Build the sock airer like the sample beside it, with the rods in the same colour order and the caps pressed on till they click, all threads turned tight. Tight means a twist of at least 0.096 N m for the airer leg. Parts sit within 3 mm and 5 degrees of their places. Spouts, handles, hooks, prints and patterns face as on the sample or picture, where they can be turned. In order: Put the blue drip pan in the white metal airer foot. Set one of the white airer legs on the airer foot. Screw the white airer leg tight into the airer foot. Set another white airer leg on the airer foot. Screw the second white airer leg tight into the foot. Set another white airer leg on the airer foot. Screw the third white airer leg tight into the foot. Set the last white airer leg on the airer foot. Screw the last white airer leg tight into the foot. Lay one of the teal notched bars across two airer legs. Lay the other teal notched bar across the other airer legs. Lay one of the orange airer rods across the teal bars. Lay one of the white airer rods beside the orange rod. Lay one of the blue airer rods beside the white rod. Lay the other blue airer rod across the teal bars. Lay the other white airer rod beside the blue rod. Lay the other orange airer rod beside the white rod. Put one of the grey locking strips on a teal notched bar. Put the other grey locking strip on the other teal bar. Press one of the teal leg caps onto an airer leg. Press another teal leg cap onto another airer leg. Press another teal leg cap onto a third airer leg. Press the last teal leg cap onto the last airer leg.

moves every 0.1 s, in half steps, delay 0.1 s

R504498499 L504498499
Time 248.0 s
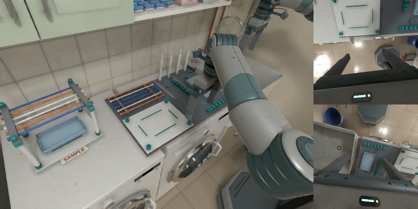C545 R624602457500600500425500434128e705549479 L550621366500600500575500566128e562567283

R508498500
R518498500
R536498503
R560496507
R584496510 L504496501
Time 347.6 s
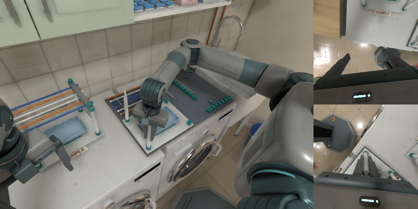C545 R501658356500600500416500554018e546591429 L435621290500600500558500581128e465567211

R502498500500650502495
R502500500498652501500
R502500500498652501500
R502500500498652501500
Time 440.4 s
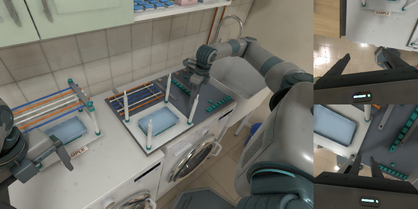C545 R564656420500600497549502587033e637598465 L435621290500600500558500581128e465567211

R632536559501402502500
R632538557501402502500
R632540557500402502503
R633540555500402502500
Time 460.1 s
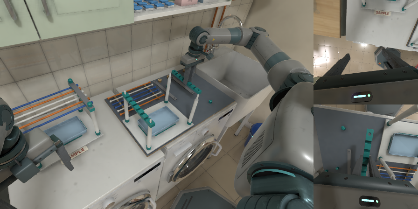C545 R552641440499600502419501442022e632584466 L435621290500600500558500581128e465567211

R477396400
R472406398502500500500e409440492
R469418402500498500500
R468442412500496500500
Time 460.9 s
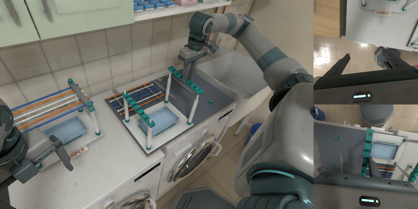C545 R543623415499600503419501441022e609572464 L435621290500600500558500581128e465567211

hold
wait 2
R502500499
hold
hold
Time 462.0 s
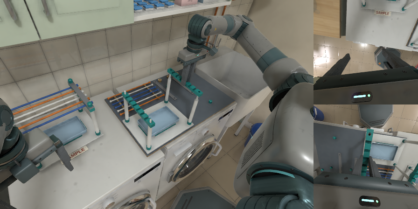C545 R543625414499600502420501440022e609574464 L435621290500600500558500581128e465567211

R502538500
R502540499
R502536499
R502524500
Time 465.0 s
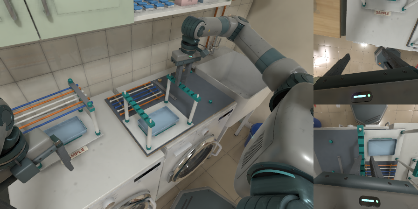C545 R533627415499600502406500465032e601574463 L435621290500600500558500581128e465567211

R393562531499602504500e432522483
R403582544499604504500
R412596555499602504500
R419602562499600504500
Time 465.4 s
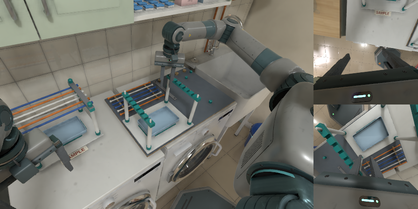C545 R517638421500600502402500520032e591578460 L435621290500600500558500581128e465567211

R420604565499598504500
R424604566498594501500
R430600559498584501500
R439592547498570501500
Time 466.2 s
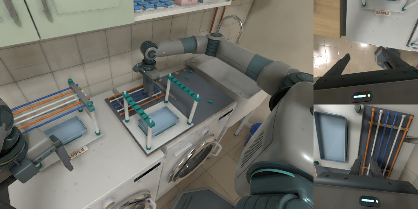C545 R498664434501600500440501580032e580593455 L435621290500600500558500581128e465567211

hold
hold
R502500500500500500500
hold
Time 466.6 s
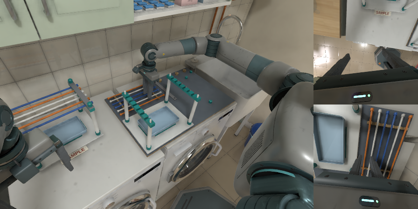C545 R497665434500600500441500580032e580593455 L435621290500600500558500581128e465567211

hold
R499508498500500500496
R495518495500500500486
R488538489
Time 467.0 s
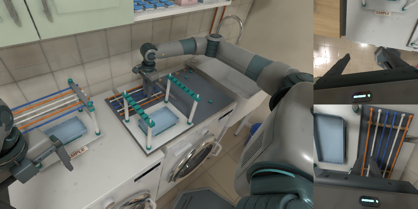C545 R497666434500600500441500581018e580594455 L435621290500600500558500581128e465567211

R483556485
R479568485
R479568485
R485556486
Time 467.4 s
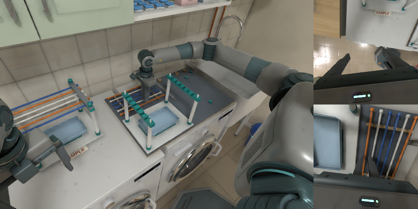C545 R494675432501600500441501581018e576599452 L435621290500600500558500581128e465567211

R490542489
R496524493
hold
hold
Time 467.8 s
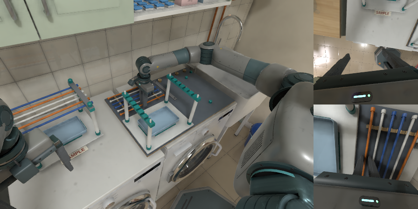C545 R492681430501600500441500581018e574602451 L435621290500600500558500581128e465567211

hold
R502498500500500500490
hold
R502498500
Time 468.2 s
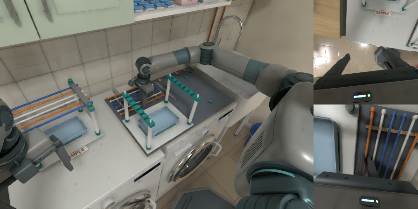C545 R492681430501600500441501580007e574602451 L435621289500600500558500581128e465567211

R499498504500500502497
hold
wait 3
R499486504
R499472504501500502500e497478503
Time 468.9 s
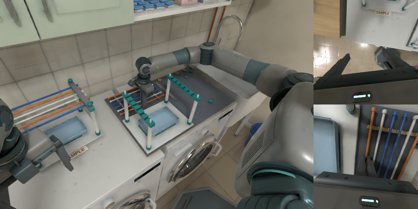C545 R492681430501600499441501580007e574602451 L435621289500600500558500581128e465567211

R501440504503500503500e501464506
R504412501507500506500e502450509
R505384495514500510500e508436510
R506366491519500515500e515422514
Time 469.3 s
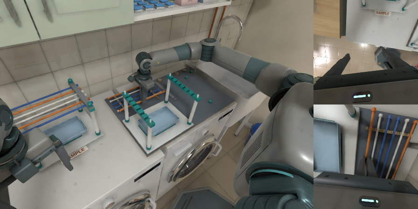C545 R492670430498600503441497581007e575595452 L435621290500600500558500581128e465567211

R506354491524500518500e516420512
R508350492526500521500e513414507
R508348485526500519500e510416502
R513350481523498516500e505418497
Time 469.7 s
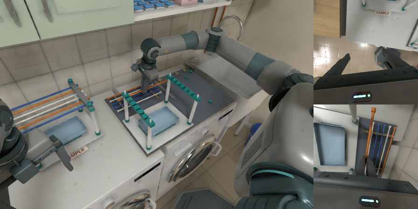C545 R492647428487598516442479579007e578582454 L435621290500600500558500581128e465567211

R523358466e500420492
R534368453505500503500
R547392433495500497500
R559420418488500491500
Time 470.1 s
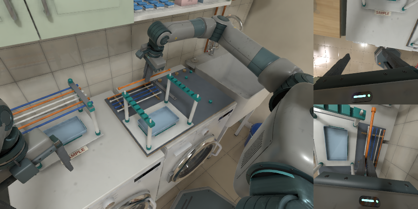C545 R496626422483596522443473577007e579570453 L435621290500600500558500581128e465567211

R574458401483500485500
R584488387480500483500
R589514380478500482500
R592528378478500482500
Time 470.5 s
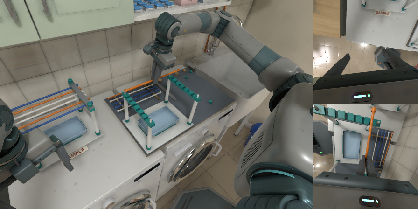C545 R508621405491599513441484579007e578567452 L435621290500600500558500581128e465567211

R585538389478500482500e484522496
R573542407481500485500
R551540434484500488500
R530536460
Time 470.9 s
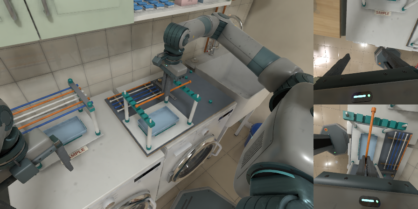C545 R519627390498600503440497580007e576570452 L435621290500600500558500581128e465567211

R517526482
hold
hold
hold
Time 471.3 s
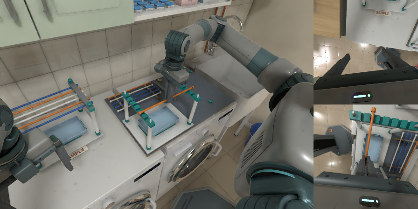C545 R521630388500600500440500580007e575572452 L435621290500600500558500581128e465567211

hold
R502504500
R502512500
R502518500
R502518500
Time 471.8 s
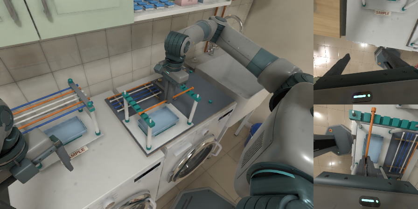C545 R521632387500600500440500580007e575573452 L435621290500600500558500581128e465567211

R504512501
hold
hold
R502500500
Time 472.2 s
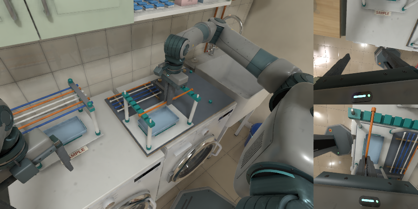C545 R521634388500600500440500580007e575574452 L435621290500600500558500581128e465567211

hold
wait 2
R504498501500502500509
hold
hold
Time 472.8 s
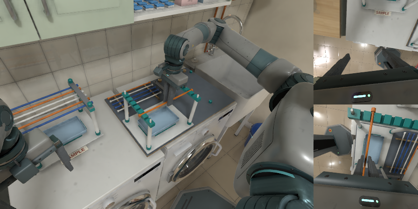C545 R521634388501600500441500581016e575574452 L435621290500600500558500581128e465567211

hold
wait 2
R502486500
R501474502
R498462510
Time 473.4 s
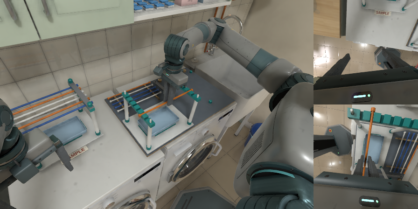C545 R521632388501600500441500581016e575574452 L435621290500600500558500581128e465567211

R490462524
R477478552
R464500578500500500505
R457530599
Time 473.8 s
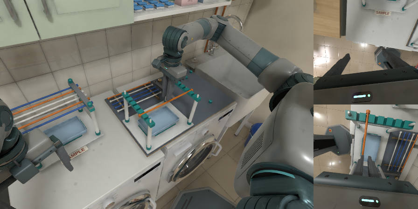C545 R517628394501600500441500581021e577572453 L435621289500600500558500581128e465567211

R453556608501500502505
R452574612
R449582613501500502504e517550513
R449584613e509544506
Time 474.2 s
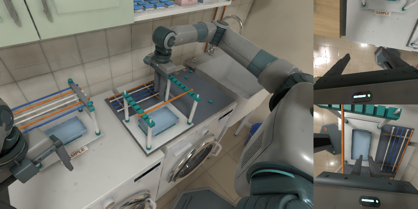C545 R509638411500600500441500581030e581580456 L435621290500600500558500581128e465567211

R447586615 Le496502507
R447584615
R445582612
R450582603
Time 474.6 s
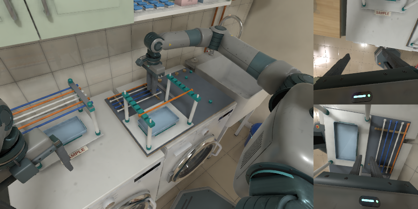C545 R500652429501600500441501581030e581586456 L435621290500600500558500581128e465567211

R456576588501500502503
R465564559
R476548531
R487528511
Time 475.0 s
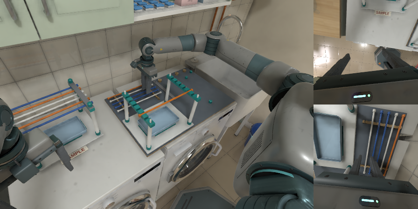C545 R494663440500600500441501581033e578591454 L435621290500600500558500581128e465567211

hold
R500504502
R502500500500500500500
R502500500
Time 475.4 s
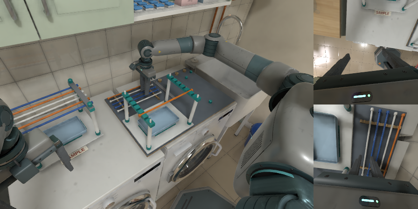C545 R493664440500600500441500581033e578592454 L435621290500600500558500581128e465567211

hold
hold
hold
R499508498500500500495
R495518495500500500485
